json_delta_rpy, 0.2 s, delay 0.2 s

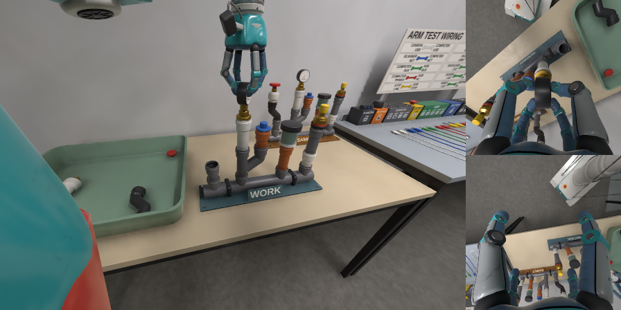R 487 -99 459, 0 0 -100, 0 100 0, 126, tips 0 -73 123, 72 0 123, 0 72 123, -72 0 123. L 438 300 332, 0 0 -100, -91 41 0, 27, tips 0 20 122, 22 0 123, 0 -21 122, -21 0 122. Base. Head 43 33. Camera 142 61 400, 61 57 -55, 68 -73 0

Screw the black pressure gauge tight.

{"right": {"position": {"x": 0.0, "y": 0.0, "z": 0.5}}, "left": {"position": {"x": 0.2, "y": -0.1, "z": 0.3}, "rotation": {"roll": -0.1, "pitch": -0.1, "yaw": -22.3}, "grip": 0.10}}
